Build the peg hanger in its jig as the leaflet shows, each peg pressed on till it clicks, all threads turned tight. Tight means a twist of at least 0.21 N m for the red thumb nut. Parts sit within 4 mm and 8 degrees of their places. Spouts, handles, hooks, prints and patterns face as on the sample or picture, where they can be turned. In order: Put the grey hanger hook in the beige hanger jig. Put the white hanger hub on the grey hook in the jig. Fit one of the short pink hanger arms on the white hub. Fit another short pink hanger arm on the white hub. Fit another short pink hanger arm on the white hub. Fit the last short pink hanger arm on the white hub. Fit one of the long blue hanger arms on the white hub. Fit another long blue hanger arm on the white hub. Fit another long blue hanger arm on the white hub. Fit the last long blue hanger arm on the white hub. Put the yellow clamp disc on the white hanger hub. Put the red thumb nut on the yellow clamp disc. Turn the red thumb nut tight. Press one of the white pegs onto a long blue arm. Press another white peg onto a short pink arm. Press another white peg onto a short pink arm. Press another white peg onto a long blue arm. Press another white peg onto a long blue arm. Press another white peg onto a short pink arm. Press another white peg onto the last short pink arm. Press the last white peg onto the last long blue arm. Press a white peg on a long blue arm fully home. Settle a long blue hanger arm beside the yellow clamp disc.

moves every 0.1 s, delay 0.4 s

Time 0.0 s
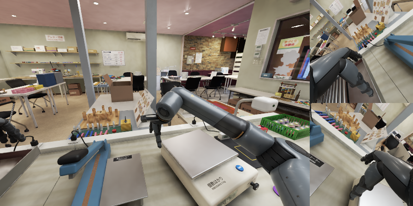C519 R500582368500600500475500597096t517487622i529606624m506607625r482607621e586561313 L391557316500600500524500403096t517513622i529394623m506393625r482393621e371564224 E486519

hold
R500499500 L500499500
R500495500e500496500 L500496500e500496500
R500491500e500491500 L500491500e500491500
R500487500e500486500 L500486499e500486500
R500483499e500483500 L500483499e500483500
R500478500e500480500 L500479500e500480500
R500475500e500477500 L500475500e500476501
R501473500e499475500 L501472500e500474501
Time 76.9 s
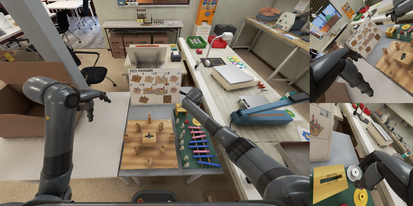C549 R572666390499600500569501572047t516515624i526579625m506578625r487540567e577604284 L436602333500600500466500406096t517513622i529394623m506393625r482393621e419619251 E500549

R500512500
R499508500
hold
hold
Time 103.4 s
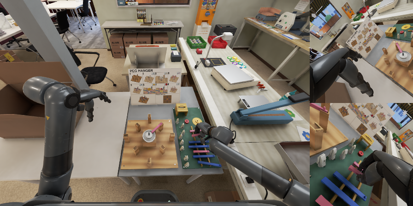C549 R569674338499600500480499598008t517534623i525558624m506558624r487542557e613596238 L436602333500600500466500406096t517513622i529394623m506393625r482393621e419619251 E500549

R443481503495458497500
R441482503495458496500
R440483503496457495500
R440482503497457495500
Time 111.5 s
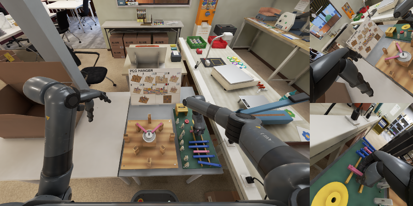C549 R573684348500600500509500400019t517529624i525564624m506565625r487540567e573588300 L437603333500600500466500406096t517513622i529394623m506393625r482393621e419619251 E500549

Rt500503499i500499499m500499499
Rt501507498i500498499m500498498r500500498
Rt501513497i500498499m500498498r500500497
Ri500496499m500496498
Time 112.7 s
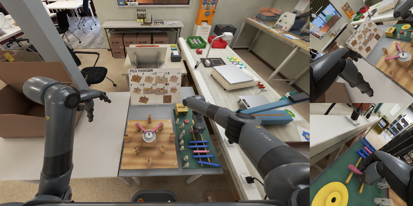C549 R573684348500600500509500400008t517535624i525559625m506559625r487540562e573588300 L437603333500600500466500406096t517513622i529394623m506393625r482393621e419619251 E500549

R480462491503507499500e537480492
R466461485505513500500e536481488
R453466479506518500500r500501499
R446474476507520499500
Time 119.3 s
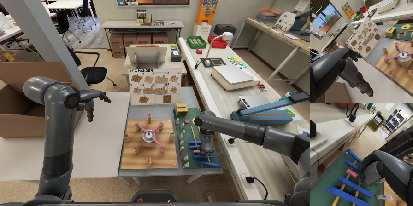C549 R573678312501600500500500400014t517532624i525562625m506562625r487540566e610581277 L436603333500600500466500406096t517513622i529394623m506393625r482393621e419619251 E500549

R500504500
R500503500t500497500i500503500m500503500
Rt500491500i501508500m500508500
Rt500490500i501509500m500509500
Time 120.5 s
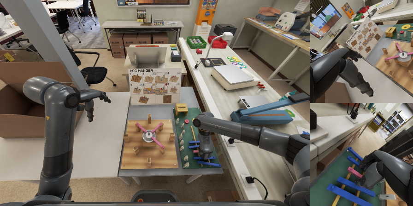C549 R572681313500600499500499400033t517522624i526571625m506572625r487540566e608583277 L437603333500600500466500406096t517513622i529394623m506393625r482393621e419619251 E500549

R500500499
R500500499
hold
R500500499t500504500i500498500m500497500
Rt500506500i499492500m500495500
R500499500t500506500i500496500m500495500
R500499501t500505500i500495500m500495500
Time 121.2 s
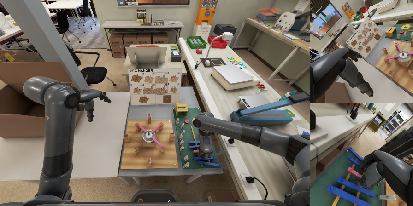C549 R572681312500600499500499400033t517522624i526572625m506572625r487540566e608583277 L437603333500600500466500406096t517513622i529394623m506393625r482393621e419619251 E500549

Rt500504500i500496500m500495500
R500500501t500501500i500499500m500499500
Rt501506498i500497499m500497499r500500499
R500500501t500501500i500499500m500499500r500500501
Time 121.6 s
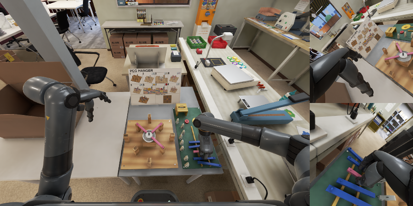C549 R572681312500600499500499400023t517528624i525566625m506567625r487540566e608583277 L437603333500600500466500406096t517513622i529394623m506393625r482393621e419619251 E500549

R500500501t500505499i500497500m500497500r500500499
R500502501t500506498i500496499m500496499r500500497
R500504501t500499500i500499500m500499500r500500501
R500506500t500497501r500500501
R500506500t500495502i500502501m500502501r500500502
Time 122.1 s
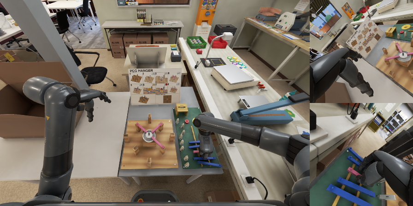C549 R572681312500600499500499400014t517533623i525563624m506563624r487540566e608583277 L437603333500600500466500406096t517513622i529394623m506393625r482393621e419619251 E500549

hold
hold
Rt500503500i500497500m500497500
Rt500506500i500495500m500495500
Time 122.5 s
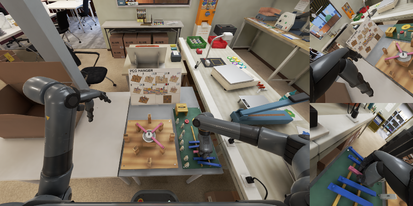C549 R572682313500600499501499400010t517535622i525561624m506561624r487540565e607584278 L437603333500600500466500406096t517513622i529394623m506393625r482393621e419619251 E500549

Rt500506500i499495500m500495500
Rt500501500m500497500
Rt500505498i500498499m500498499
Rt501509497i500496498m500497498r500500498
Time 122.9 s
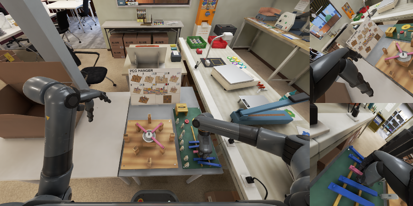C549 R572683313500600499500499400012t517532624i525561625m506561625r487540566e607584278 L437603333500600500466500406096t517513622i529394623m506393625r482393621e419619251 E500549

Rt501513496i500495498m500496497r500500497
hold
Rm500495498r500500497
Ri500494498r500500497
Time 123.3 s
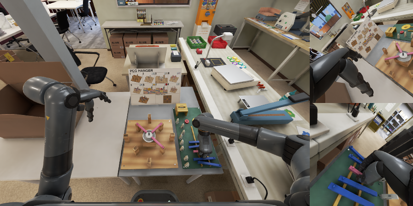C549 R572683313500600499500499400009t517533624i525559625m506559625r487540566e607584278 L437603333500600500466500406096t517513622i529394623m506393625r482393621e419619251 E500549

hold
R500499500r500500497
R500490500e504492501
R497480500500501500500e508487500
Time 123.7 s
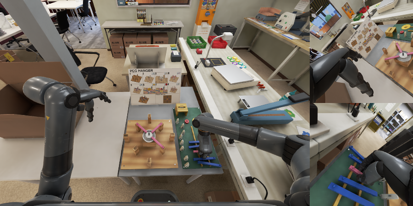C549 R572683313500600499500499400008t517535624i525559625m506559624r487540563e607584278 L437603333500600500466500406096t517513622i529394623m506393625r482393621e419619251 E500549

R488471500501504500500t502511497r500501498e508487500
R476467500501510500500e507488499
R462466502502522500500e505490499
R451470502504533499500r500501498
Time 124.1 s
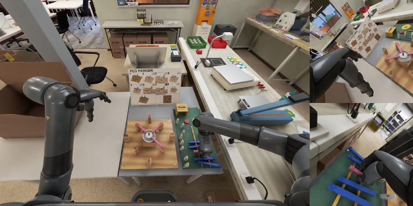C549 R572681313500600500500500400008t516535624i525559625m506559625r487540560e607583278 L436603333500600500466500406096t517513622i529394623m506393625r482393621e419619251 E500549

R445474502505539498500
R444478502504542498500
R443482502504543498500
R442484502504544497500
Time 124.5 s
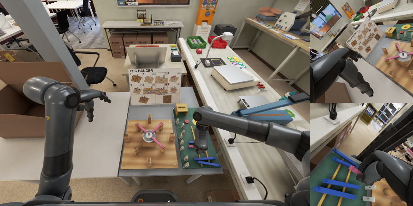C549 R560667314501600503477503403008t517535624i525559625m506559625r487541558e611578277 L436603333500600500466500406096t517513622i529394623m506393625r482393621e419619251 E500549

R441484503503544496500
R440484504503543496500
R440484504502543495500
R440485504501544495500
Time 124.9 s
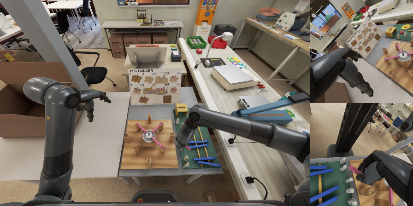C549 R536658315509599507426511434008t517535624i525559625m506559625r487542556e611579276 L436603333500600500466500406096t517513622i529394623m506393625r482393621e419619251 E500549

R439487505501544495500
R439490506500543495500
R440498506499540495500
R445506505499535496500
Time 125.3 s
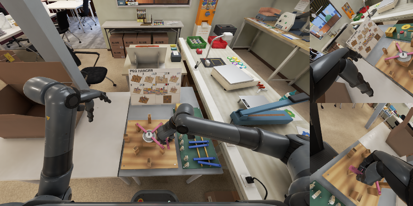C549 R515652316518598502403518483008t517535624i525559625m506559625r487542556e605585278 L437603333500600500466500406096t517513622i529394623m506393625r482393621e419619251 E500549

R458517503500524497500
R472524502501514499500
R486525501501506500500
R495521500
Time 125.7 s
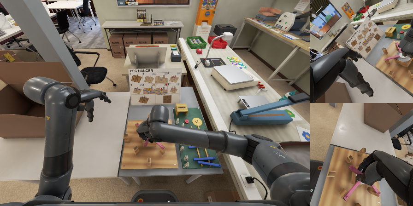C549 R487648318523596485416527547008t517535624i525559625m506559625r487542556e585598285 L437603333500600500466500406096t517513622i529394623m506393625r482393621e419619251 E500549

R500514500
R500509500
R500505500
hold
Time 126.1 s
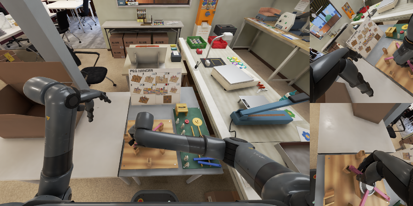C549 R476657318521596481427529562008t517535624i525559625m506559625r487542556e571605286 L437603333500600500466500406096t517513622i529394623m506393625r482393621e419619251 E500549

hold
hold
hold
hold
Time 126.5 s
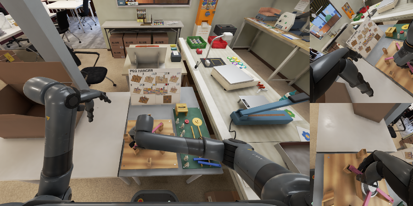C549 R476660318521596481427528562008t517535624i525559625m506559625r487542556e571606284 L437603333500600500466500406096t517513622i529394623m506393625r482393621e419619251 E500549

hold
R500502500500499499500
R499504499499499499500
R499509499
R500512500501502501500
R501510500506506506500
R502505499511509511500t501508498i500495499m500496499r500501500
R503503497513504514500t500503499i500498499m500499499r500501500
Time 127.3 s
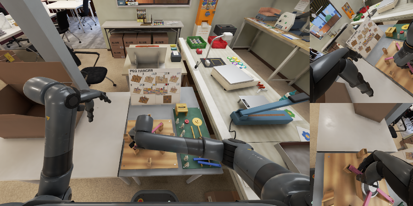C549 R476661318522596481426529561008t517535624i525559625m506559625r487542556e570606285 L437603333500600500466500406096t517513622i529394623m506393625r482393621e419619251 E500549

R504502496513497514500t500499500i500501500m500501500r500499500
R503502497509496509500i500502500r500499500
Rt500499500i500502500m500502500
Rt500498500i500503500m500503500
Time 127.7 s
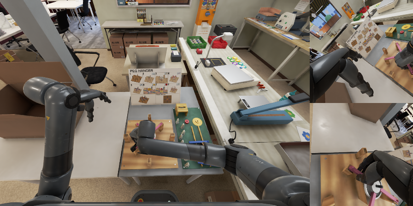C549 R476665318513598487429518568008t517534624i525558625m506559625r486542556e573609279 L437603333500600500466500406096t517513622i529394623m506393625r482393621e419619250 E500549

Rt500495500i500504500m500505500r500500502
Rt500496500r500499505
Rm500502500r500498506
R501497500r500498506
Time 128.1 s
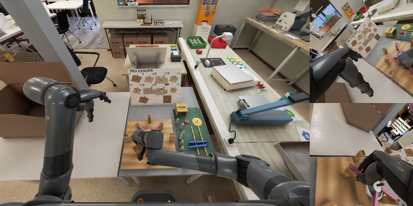C549 R476666318500600500426500567011t517533624i525561625m506560625r487542556e580611272 L436603333500600500466500406096t517513622i529394623m506393625r482393621e419619251 E500549

R501489500r500500505
R504481501r500500504
R516477501500501500500e517491504
R531477501500504500500e528488497
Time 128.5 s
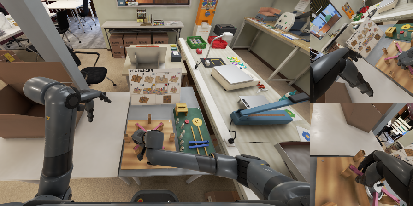C549 R476666318500600500426500567020t517529624i525564625m506565625r487541561e580611272 L437603333500600500466500406096t517513622i529394623m506393625r482393621e419619251 E500549

R548485501500509499500r500500501
R559494501500513500500
R565502501500516500500
R565506502500518499500t500502500i500499500
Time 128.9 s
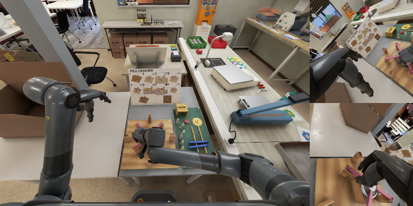C549 R480659318500600500426500568020t517529624i525565625m506565625r487540566e584608273 L437603333500600500466500406096t517513622i529394623m506393625r482393621e419619251 E500549

R565509502500519499500t501506499i500497499m500498499r500500499e533481464
R565510503500519500500t500503500i500498500m500497500r500501500
R566511503500518500500t500504499i500498499m500498499
R565511502500518499500t500499500i500499500m500499500r500500501
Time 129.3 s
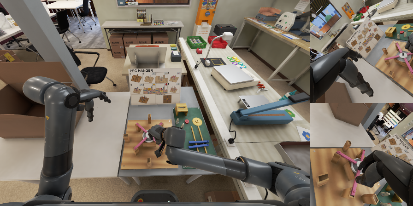C549 R503655319500600500440499580020t517529624i525565625m506565625r487540567e600603262 L436602333500600500466500406096t517513622i529394623m506393625r482393621e419619251 E500549

R565513502500518499500
R563514502500518500500e514478475
R559517502500516500500
R552519502500513499500
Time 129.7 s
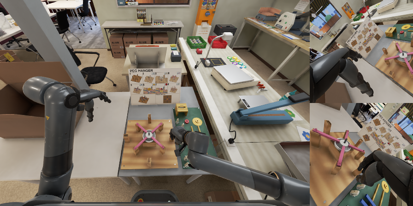C549 R528658320500600500461500592014t517532624i525563625m506563624r487540566e614594247 L437603333500600500466500406096t517513622i529394623m506393625r482393621e419619251 E500549

R540521501500508499500
R528521501500504499500
R515520500500502500500
R507516501
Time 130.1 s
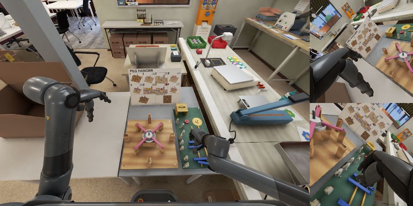C549 R558665321500600500488500599014t517532623i525562624m506562624r487540567e620585236 L437603333500600500466500406096t517513622i529394623m506393625r482393621e419619251 E500549

R502512500
R500507500
hold
R500501500
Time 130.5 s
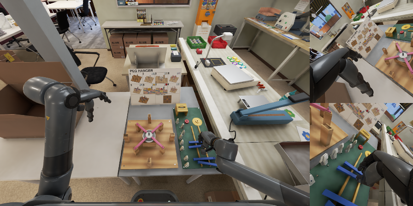C549 R571673321500600499496501600014t517532623i525562624m506562624r487540567e619586232 L436603333500600500466500406096t517513622i529394623m506393625r482393621e419619251 E500549

R500500500
hold
hold
R500500501
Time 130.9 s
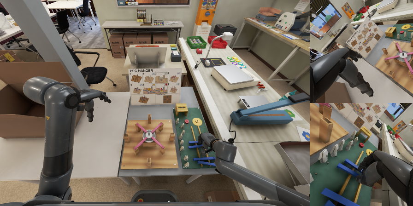C549 R571678321500600500497500600014t517532623i525562624m506562624r487540567e618588231 L437603333500600500466500406096t517513622i529394623m506393625r482393621e419619251 E500549

R500500505502499500500
R499501509504498500500
R499501511504497500500
R499500511504497500500
R499500511504497500500
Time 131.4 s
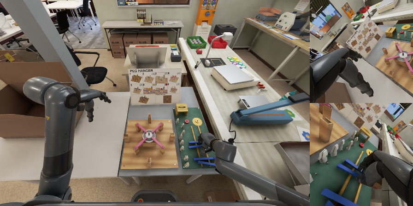C549 R571678322500600500497500600014t517532623i525562624m506562624r487540567e618588231 L437603333500600500466500406096t517513622i529394623m506393625r482393621e419619251 E500549

R499500511504497500500
R499501512504497501500
R499502511504497501500e497505503
R500504506e497505502
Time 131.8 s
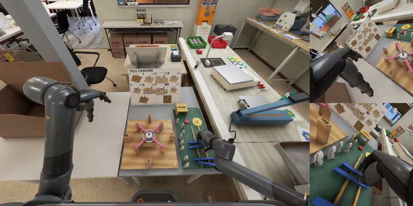C549 R571678326500600505493495600014t517532623i525562624m506562624r487540567e617590232 L436603333500600500466500406096t517513622i529394623m506393625r482393621e419619251 E500549

R500505502501500500500e497505500
R499505501e497504499
R499503501
R500504502
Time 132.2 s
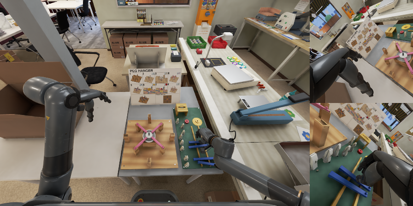C549 R571679331499599511488489599014t517532623i525562624m506562624r487540567e615593233 L437603333500600500466500406096t517513622i529394623m506393625r482393621e419619251 E500549

R500504505
R500504507
R500504507
R500504506
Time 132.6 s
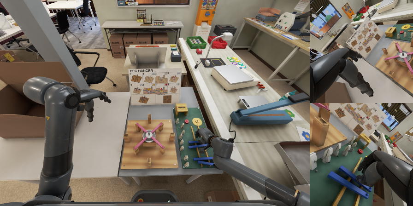C549 R571680332499599512488488599014t517531623i525562624m506562624r487540567e614594234 L437603333500600500466500406096t517513622i529394623m506393625r482393621e419619251 E500549

R500503505
R501500502
R501497497499500500500
R503495475494500499500
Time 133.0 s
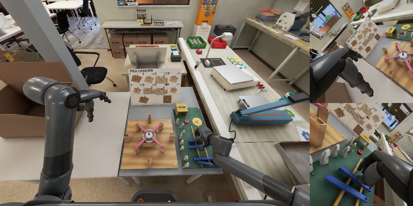C549 R570680335499599512488488599015t517531623i525562624m506562624r487540567e614594236 L437603333500600500466500406096t517513622i529394623m506393625r482393621e419619251 E500549

R504495456489500498500
R503498464491500499500
R501499486
Ri500501500
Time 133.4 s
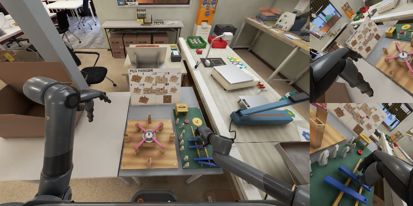C549 R570679335499599511489489599014t517531623i525562624m506562624r487540567e615594236 L437603333500600500466500406096t517513622i529394623m506393625r482393621e419619251 E500549

hold
hold
hold
hold
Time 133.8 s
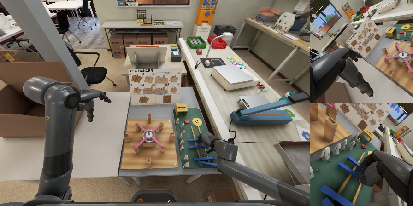C549 R571678322500600500488500599014t517531623i525562624m506562624r487540567e619586234 L437603333500600500466500406096t517513622i529394623m506393625r482393621e419619251 E500549

R500503500
R500506501
R499509501
R500510501
